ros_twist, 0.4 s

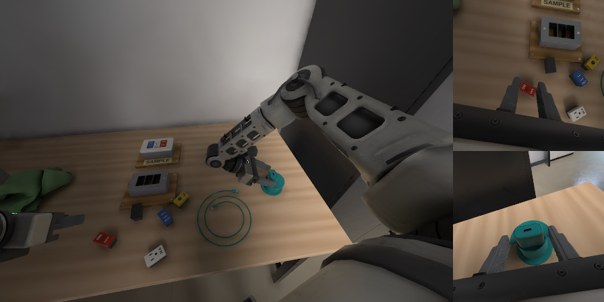R 375 -326 187, -35 -80 -48, -92 40 0, 64. L 414 215 270, 49 -22 -84, -42 -91 0, 28. Base. Head -25 42. Camera 116 -36 625, 67 -32 -67, -43 -90 0

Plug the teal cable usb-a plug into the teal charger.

right_twist: {linear: {x: 0.023, y: 0.051, z: 0.066}, angular: {x: 0.44, y: 0.22, z: 0.48}}
right_gripper: {position: 0.064}
left_twist: {linear: {x: 0.000, y: 0.000, z: 0.000}, angular: {x: 0.00, y: 0.00, z: 0.00}}
left_gripper: {position: 0.026}
cmd_vel: {linear: {x: 0.000, y: 0.000}, angular: {z: 0.000}}
head: {pan: 0.00, tilt: 0.00}
